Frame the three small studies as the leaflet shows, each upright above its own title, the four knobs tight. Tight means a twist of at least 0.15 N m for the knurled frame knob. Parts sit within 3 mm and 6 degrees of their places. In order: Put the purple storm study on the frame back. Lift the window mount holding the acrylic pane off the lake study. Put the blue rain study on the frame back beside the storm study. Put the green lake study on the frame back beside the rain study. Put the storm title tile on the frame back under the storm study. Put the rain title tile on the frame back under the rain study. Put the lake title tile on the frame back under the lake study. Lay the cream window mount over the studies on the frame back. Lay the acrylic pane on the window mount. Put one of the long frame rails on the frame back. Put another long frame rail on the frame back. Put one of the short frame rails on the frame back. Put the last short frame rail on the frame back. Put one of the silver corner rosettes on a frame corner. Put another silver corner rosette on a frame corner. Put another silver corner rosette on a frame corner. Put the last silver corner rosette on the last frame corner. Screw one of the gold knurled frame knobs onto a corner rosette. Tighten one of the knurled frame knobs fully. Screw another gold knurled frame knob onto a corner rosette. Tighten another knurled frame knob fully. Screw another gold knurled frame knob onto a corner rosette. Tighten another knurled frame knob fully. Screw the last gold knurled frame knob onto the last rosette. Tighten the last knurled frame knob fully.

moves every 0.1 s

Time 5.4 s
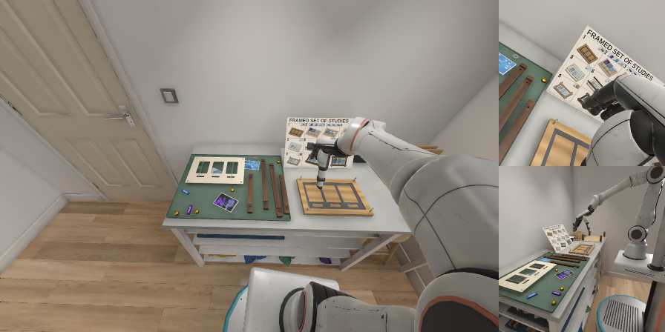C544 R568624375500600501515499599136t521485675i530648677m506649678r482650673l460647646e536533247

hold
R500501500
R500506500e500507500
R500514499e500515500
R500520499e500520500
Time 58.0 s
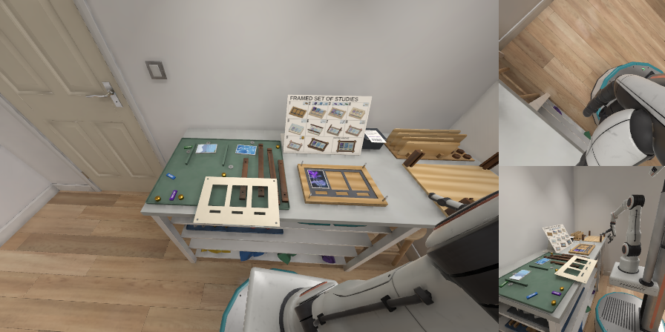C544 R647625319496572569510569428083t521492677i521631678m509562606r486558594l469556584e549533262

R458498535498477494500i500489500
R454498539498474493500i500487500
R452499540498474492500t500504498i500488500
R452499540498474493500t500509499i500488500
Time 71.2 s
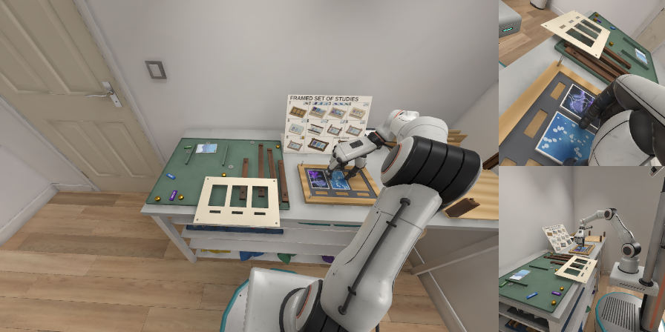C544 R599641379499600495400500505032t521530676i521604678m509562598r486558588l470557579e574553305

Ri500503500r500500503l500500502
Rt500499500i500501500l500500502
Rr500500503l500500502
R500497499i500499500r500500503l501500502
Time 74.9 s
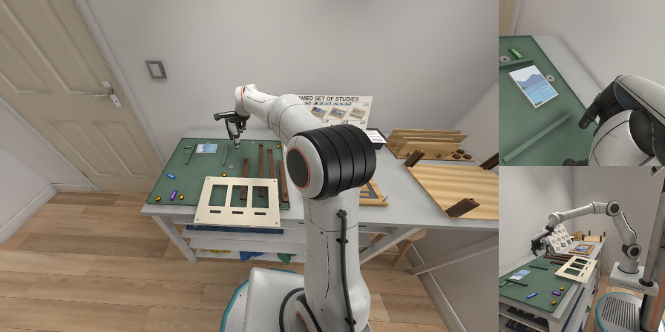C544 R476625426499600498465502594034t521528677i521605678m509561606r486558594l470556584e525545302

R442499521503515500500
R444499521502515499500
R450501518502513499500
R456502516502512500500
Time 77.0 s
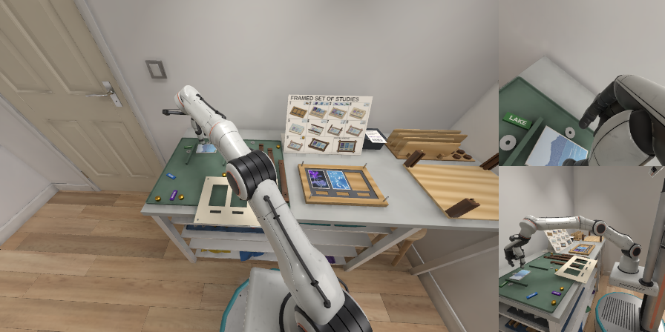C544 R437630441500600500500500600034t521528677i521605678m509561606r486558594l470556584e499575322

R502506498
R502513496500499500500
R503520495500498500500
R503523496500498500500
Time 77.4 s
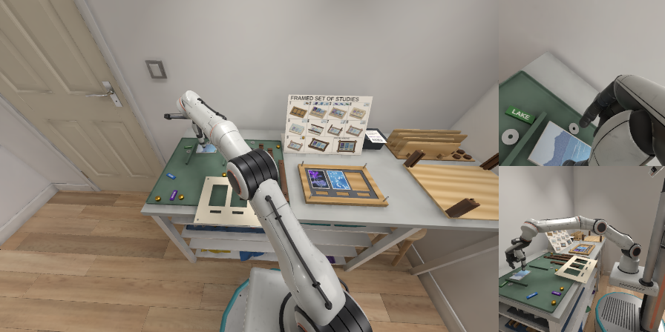C544 R438636440500600500499500600036t521526677i521607678m509561606r486558594l470556584e500573321

R503521497
R501514498
R501507498
R501503498
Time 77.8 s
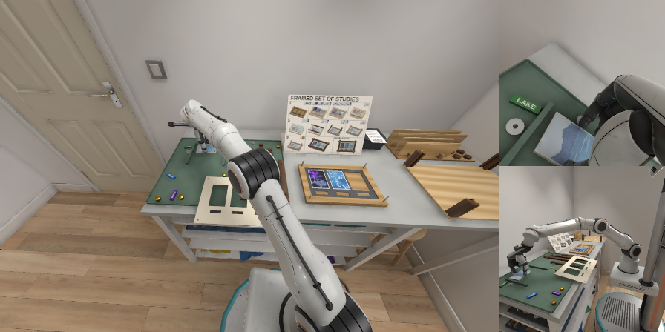C544 R438643440500600500498500600036t521526677i521607678m509561606r486558594l470556584e500572320

hold
hold
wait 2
R501499499t500504500i500498500
Rt500509500i500492500
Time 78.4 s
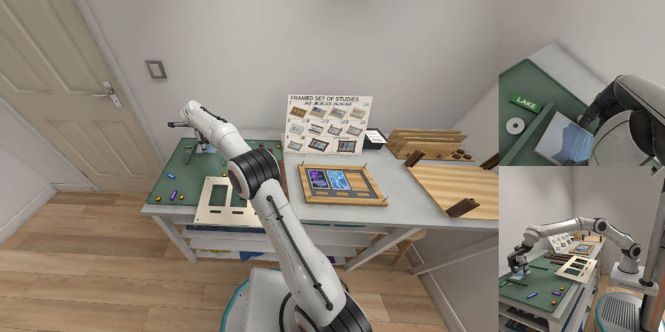C544 R438643440500600500498500600034t521528677i521606678m509561606r486558594l470556584e500572320

Rt500502500i500499500
Rt500506499i500495499m500500498r500500499l500500499
Rt501511498i501490498m500500495r500500496l501500496
Rt501517497i501485498
R500498499t501516497m500500495r500500496l501501496
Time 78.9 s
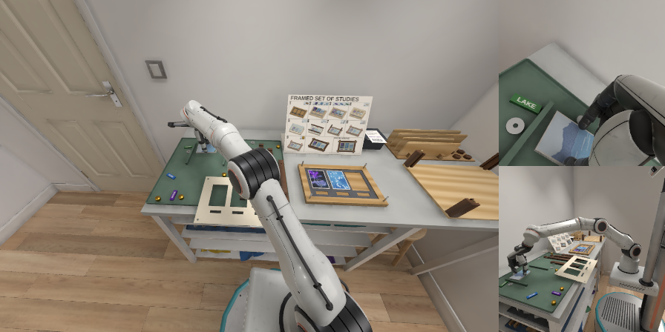C544 R438643440500600500498500600029t521531677i522603678m509561602r486557591l470556582e500572320

R500496499m500500495r500500496l501501496
R501492499i502485497r500500496
R501481499m500500496r500501496l500501497
R501472499m500500496r500501496l500501497
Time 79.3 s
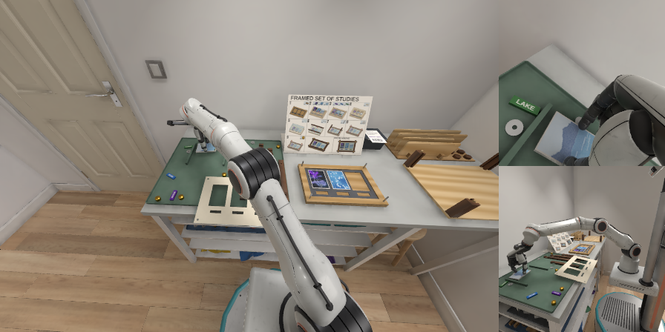C544 R438640440500600500498500600029t521532677i522602678m509562596r486557586l470557577e500571320

R501471499
R501478499m500500496r499501496l500501497
R501488499
Rm500501497r500501497l500501498
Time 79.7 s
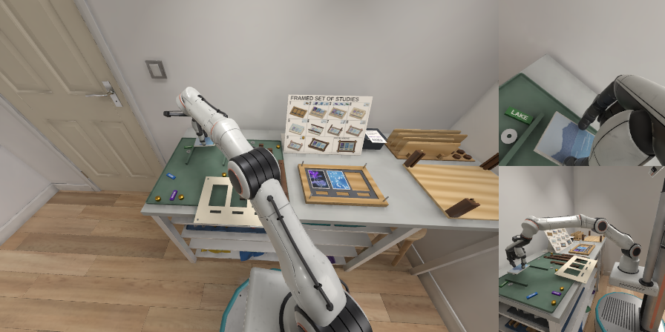C544 R438630440500600500498500600029t521532677i522602678m509562591r486559581l469559573e500571320

Rm500502498r500502498l500501499
hold
R501498499
R502495499
R503493498
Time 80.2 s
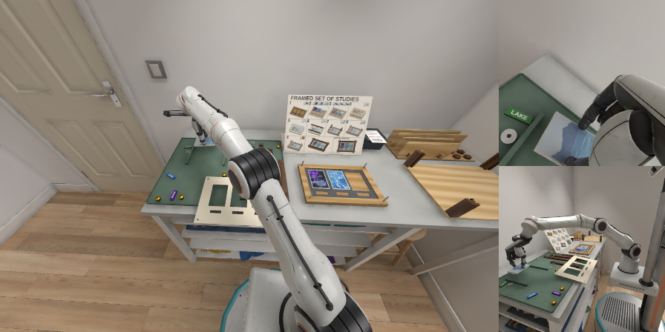C544 R439630440500600500498500600030t521532677i522602678m509564589r486560579l469560572e500571320

R509491496500502500500
R516491494500504500500
R524490491500506500500
R531490488500508500500
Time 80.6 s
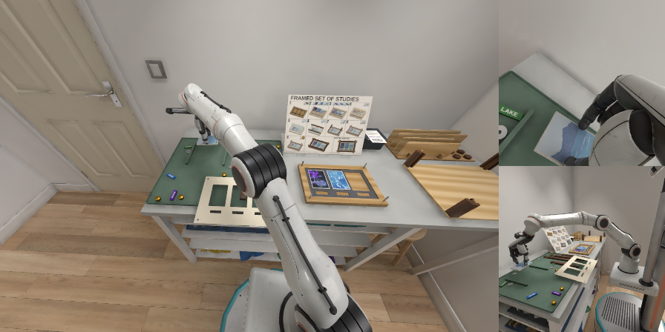C544 R445627437500600500504500600030t521532677i522602678m509564589r486560579l469560572e504565317

R540492486500510500500
R547494484500512500500
R552496482500513500500
R554497481500513499500
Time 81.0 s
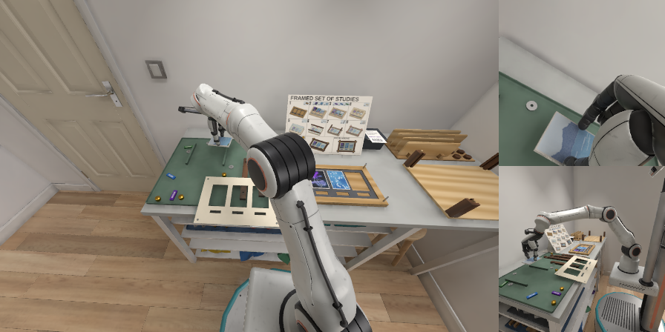C544 R463625431498600501520500598030t521532677i522602678m509564589r486560579l469560572e513552307

R555498482499514499500
R554498482499514499500
R555498482499514499500
R555498481499514499500
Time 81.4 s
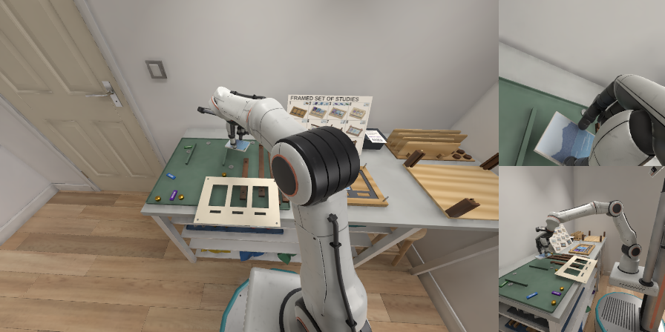C544 R487625423498600501540500592030t521532677i522602678m509564589r486560579l469560572e522544298

R554499481499514499500
R554499482499514499500
R554499482499514499500
R554498482499514498500
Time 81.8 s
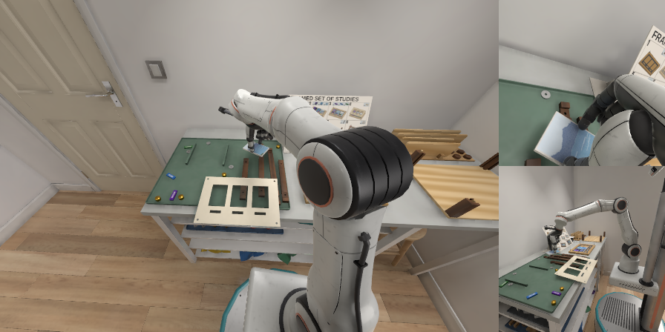C544 R510625416498600501558500581030t521532677i522602678m509564589r486560579l469560572e529539290

R554498481499514498500
R555499481500514499500
R555499482500514499500
R554499482499514499500
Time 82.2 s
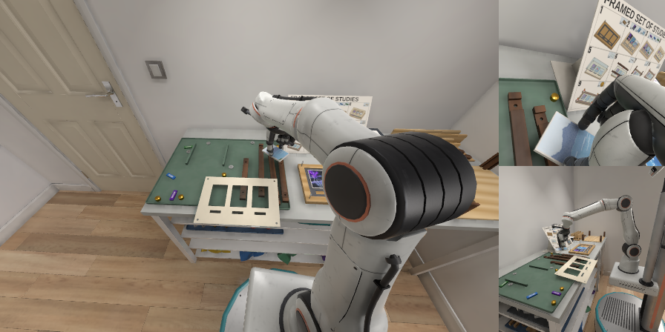C544 R533625408498600502574500568030t521532677i522602678m509564589r486560579l469560572e535536283

R554499482499514499500
R555499482499514499500
R555498482500514499500
R554499482500514499500
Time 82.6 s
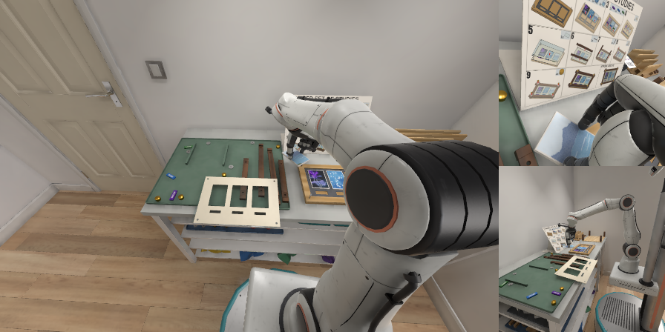C544 R556625400498600502586501551030t521532677i522602678m509564589r486560579l469560572e539534278

R555498481500514499500
R554499481499514498500
R555499482499514498500
R554499483500514499500
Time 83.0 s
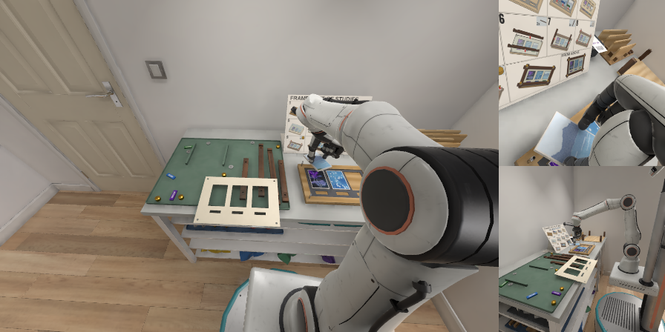C544 R579625392499600502595500532030t521532677i522602678m509564589r486560579l469560572e542534276

R555499482500515499500
R554499482500514499500
R553500483500514498500
R550501483499513498500
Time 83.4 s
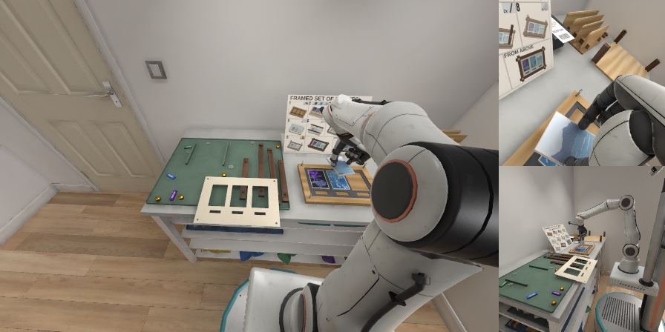C544 R602625384499600503599501512030t521532677i522602678m509564589r486560579l469560572e545534278

R544505485499512499500
R538509488500510499500
R528512491500507498500
R520513493500505498500
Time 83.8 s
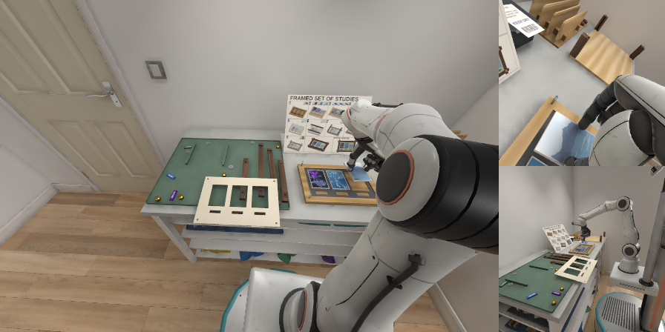C544 R617628379499600503600501498030t521532677i522602678m509564589r486560579l469560572e549535281

R512513495500503499500
R506513498500502499500
R502509499
R500506499
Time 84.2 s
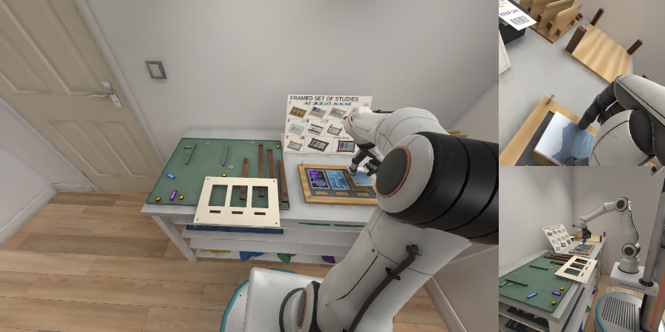C544 R622634378500600503600500494030t521532677i522602678m509564589r486560579l469560572e550536284

hold
hold
hold
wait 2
R499500500
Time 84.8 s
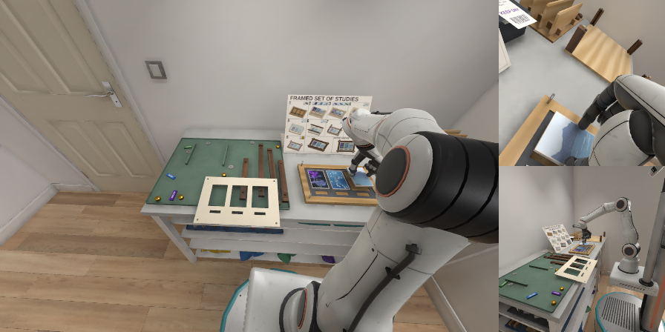C544 R622635378501600503600499494030t521532677i522602678m509564589r486560579l469560572e551536284

hold
hold
hold
R499503498
R499508498
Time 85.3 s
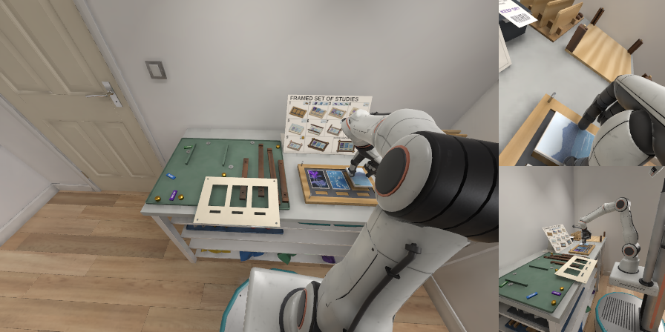C544 R621636378501600503600499494030t521532677i522602678m509564589r486560579l469560572e551536284

R499511498
R499511497
R499508498500500500500
R500504499
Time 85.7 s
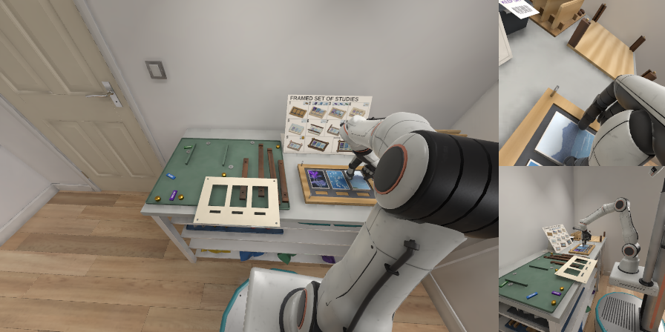C544 R621641377501600503600499494030t521532677i522602678m509564589r486560579l469560572e551537285

hold
R500500499
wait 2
Rt501514497i501487497m500500501r500501501l501499501
Rt501506499i501494499m500499507r500500504l502497503
Rt500498500i500501500m500498512r500497512l501497509
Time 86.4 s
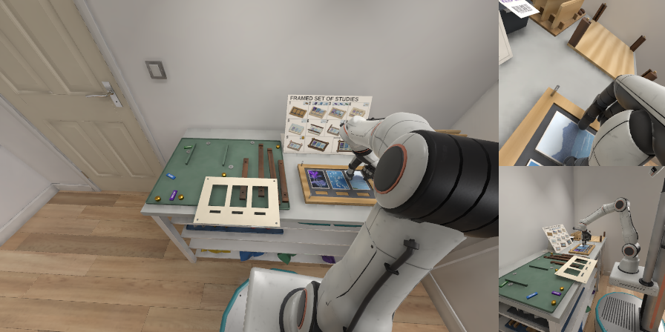C544 R621641377501600503600499494030t521532677i522603678m509563591r486560581l469558573e551537285

Rt500495500i499503500m500501511r500498508l501498507
Rt500495500i499504500m500500509l500499504
Rt500495500m500500503r500500503l500500502
Rt500499500i500501500m500500502l500500503
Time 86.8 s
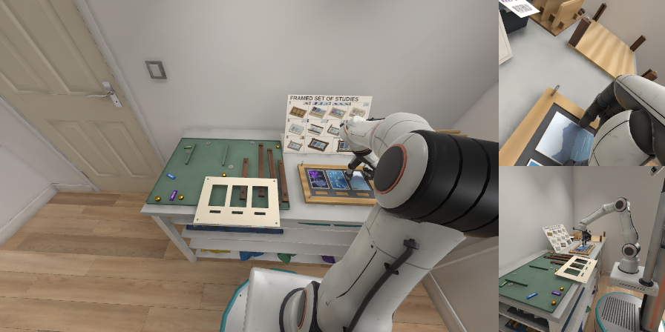C544 R621641377501600503600499494036t521527677i521606678m509562604r486558590l470556581e551537285

Rm500500502r500500503
R500498499r500499502l500500502
R500496499l501500502
R500493499
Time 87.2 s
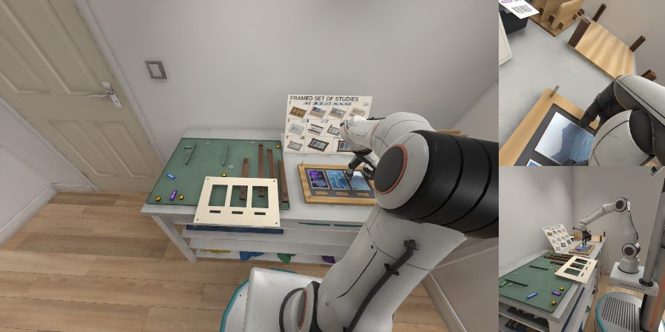C544 R621640377501600503600499494036t521527677i521606678m509562606r486557593l469556584e551537285

R500491500
R500493500
R500496500
hold
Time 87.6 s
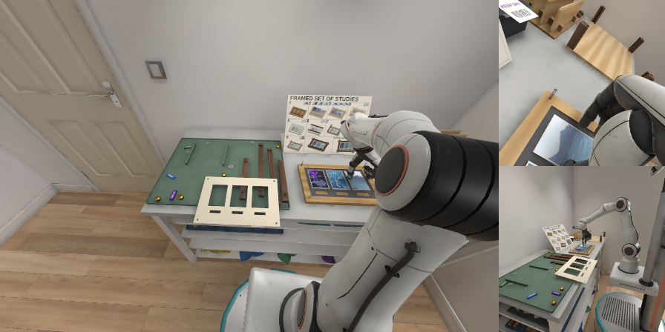C544 R621638377501600503600499494036t521527677i521606678m509562606r486557594l470556585e551537284

hold
hold
R500493499
R500486499
R500477499
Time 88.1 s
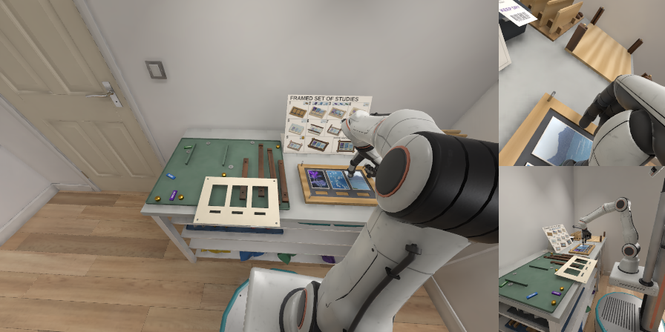C544 R621636377501600503600499494036t521527677i521606678m509562606r486557594l470556585e550536283

R500473499
R500475499
R500483499
R500491500
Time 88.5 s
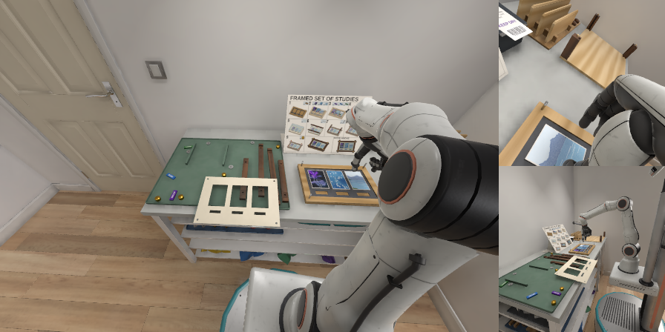C544 R621626377501600503600499494036t521527677i521606678m509562606r486557594l470556585e549535281

hold
hold
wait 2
Rt500496501i500506501
Rt500483502i500519502
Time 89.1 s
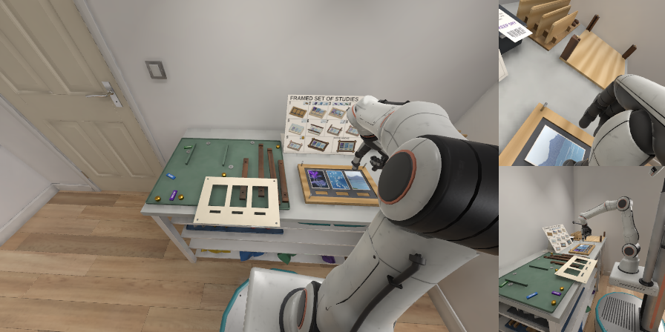C544 R621625377501600503600499494038t521526677i521608679m509562606r486557594l470556585e549535281

Rt500469501i500531500
Rt501465498i501529498
Rt501475496i501522496
hold
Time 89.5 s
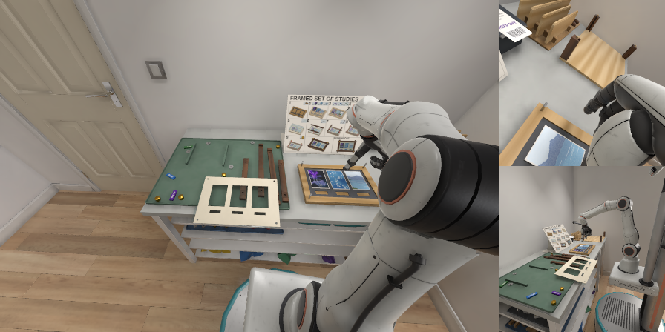C544 R621625377501600503600499494094t522488676i522644678m509562606r486557594l470556585e549535281

Rt500496499
hold
hold
R492499498500498500500t500508502i500497501
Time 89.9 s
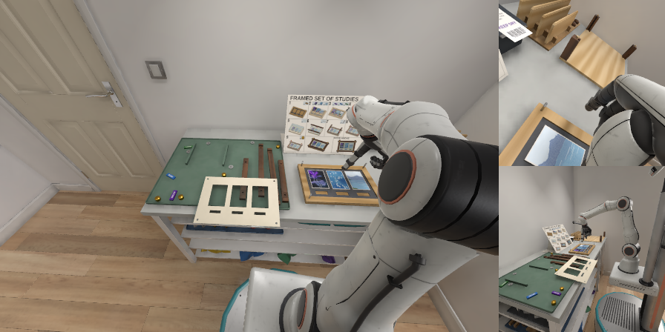C544 R621625377501600503600499494100t522484675i522649676m509562606r486557594l470556585e549535281

R482499497500496500500t500514502i500492502
R467499496500493500500t500515501i500489502
R454499496500490500500t499511500i499489501
R444498495500488500500t499509500i499489500
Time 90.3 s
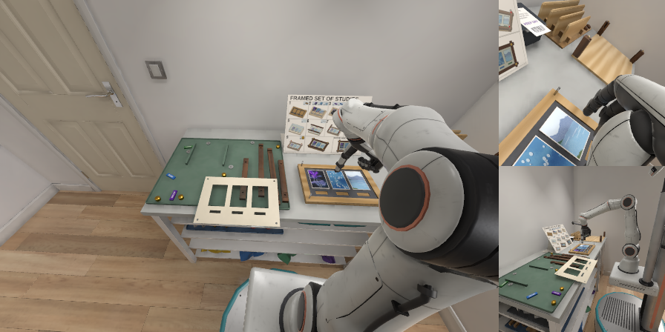C544 R605625376501600503600499506075t521502677i521635679m509562606r486557594l470556585e545533274

R438498494499487501500t500511500i500490500
R436499494499486501500t500511500i500490500
R436500494499486502500t500510500i500490500
R435500494500486502500t500509500i500490500
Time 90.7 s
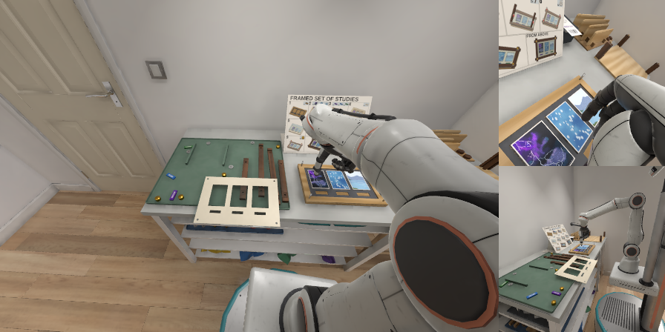C544 R581625374501600502597498524057t521513677i521623678m509562606r486557594l470556585e541532262

R436499494500486502500t500508497i500490499
R436499494499486502500t500508492i500489491
R437500494499486502500t501509485i501488484
R437500494499485502500t501507486i502490481
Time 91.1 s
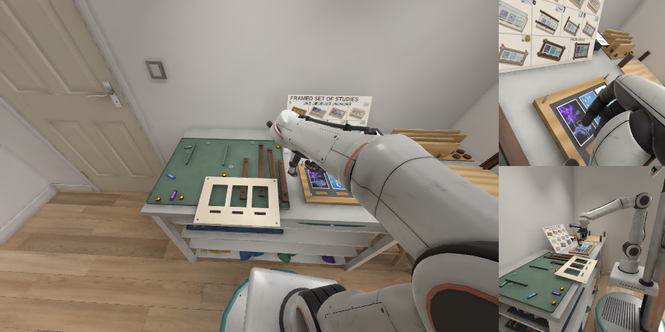C544 R550625372502600502589497546034t522528665i522604665m509562606r486557594l470556585e541532254

R437500494499485502500t500503492i501497491
R436499494499486503500t501504492i500500499
R435500494499486503500t501503496i500499498
R435500494499486502500
